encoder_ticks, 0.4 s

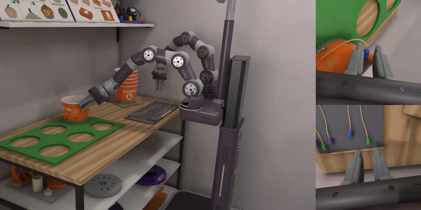R joints 14 16 33 85 0 45 73, 454 -290 120, 0 0 -100, 100 4 0, 22. L joints 9 29 42 67 -100 32 44, 624 396 132, 55 62 -57, 28 50 82, 22. Torso joints 697. Base. Camera -362 1661 628, 37 -88 -29, -91 -40 6
2212,2231,2427,3017,2049,2563,2883,22,2151,2380,2522,2813,906,2413,2554,22,697,0,0,2048

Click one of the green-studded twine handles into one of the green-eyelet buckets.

2213,2231,2427,3017,2049,2562,2882,22,2147,2371,2525,2820,907,2415,2556,22,697,0,0,2048
